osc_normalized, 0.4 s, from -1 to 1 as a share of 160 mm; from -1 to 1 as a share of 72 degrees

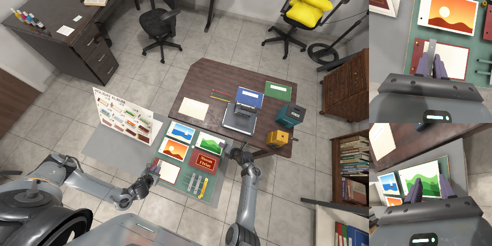R 483 -153 68, 37 41 -83, -1 -90 -44, 44. L 199 196 68, 55 -1 -84, -2 -100 0, 17. Base. Camera 212 20 978, 34 13 -93, 35 -94 0

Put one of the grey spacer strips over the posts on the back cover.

[0.000, 0.000, 0.000, 0.000, 0.000, 0.000, 0.07, 0.016, 0.091, -0.007, 0.000, 0.000, 0.000, 0.99, 0.000, 0.000, 0.000]
